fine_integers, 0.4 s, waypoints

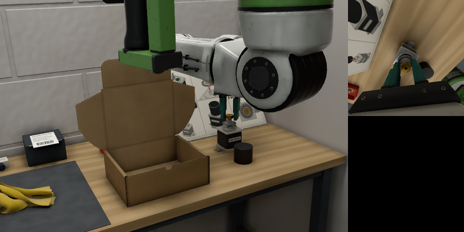R 776 -336 116, 0 0 -100, -87 -49 0, 33. Base. Camera -33 482 489, 77 -56 -31, -60 -80 -4
77609,-33641,11612,27085,-15894,-58,3257,0,0,0

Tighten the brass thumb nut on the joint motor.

77576,-33631,11643,31300,-2361,-52,3257,-18,-21,0
